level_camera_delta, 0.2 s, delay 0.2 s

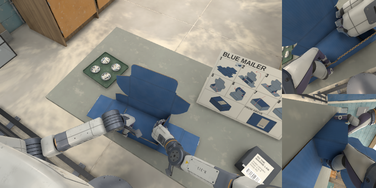R 102 845 317, 31 63 71, -92 0 40, 0, tips 11 42 123, 16 54 125, 4 53 125, -12 52 122, -28 52 110. L -70 852 296, -11 96 -26, -45 -28 -85, 0, tips 15 -32 123, 18 -44 122, 5 -45 122, -12 -44 120, -27 -49 110. Base. Camera 1656, -1 86 52, 100 1 0

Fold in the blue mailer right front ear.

R506515503498500500501t508527487i503484493m500491496r501496498l500498499 L498512501499500502500t503473490i502508496m500503498r500500500l500500500 B500500500
